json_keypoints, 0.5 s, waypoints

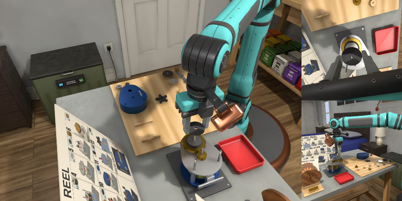R 505 333 1022, -1 0 -100, -100 0 1, 49. Camera 750 708 1510, -22 -71 -66, -94 33 -4
{"arm": {"points": [505.4, 333.1, 1141.8, 539.1, 332.8, 1021.6, 470.3, 332.8, 1022.0]}}

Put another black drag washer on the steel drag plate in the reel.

{"arm": {"points": [505.4, 333.7, 1110.8, 535.1, 333.4, 990.7, 474.3, 333.4, 991.0]}}
